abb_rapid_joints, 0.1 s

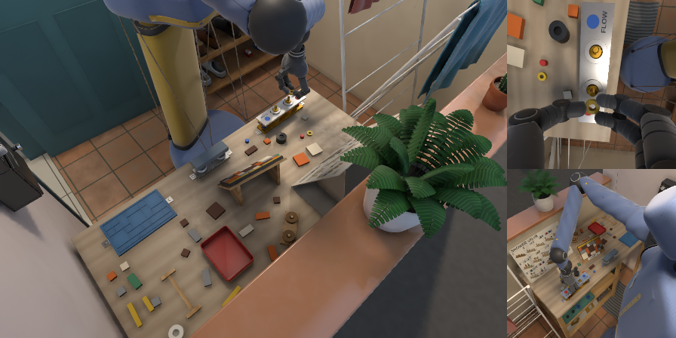R joints 93 35 -120 130 -68 -17 28, 525 -156 110, 3 -2 -100, -89 45 -4, 13, tips 0 -19 158, 15 16 160, -15 16 160. Torso joints 809. Base. Camera 722 -1112 1009, -19 51 -84, 93 36 1
MoveAbsJ [93.3,35.3,-119.9,129.5,-67.7,-17.1,27.7], vmax, fine, tool0;
g_MoveTo 12.6;
Set_thumb [0.0,-19.0,158.1];
Set_index [15.2,16.0,160.2];
Set_middle [-15.2,16.1,160.1];
Set_torso [809.2];
Set_base [0.0,0.0,0.0];

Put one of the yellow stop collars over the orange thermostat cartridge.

MoveAbsJ [93.2,36.0,-120.0,130.0,-67.5,-17.9,27.4], vmax, fine, tool0;
g_MoveTo 0.0;
Set_thumb [0.0,-16.0,157.1];
Set_index [15.2,12.0,158.2];
Set_middle [-15.2,12.1,158.1];
Set_base [0.1,0.0,0.0];
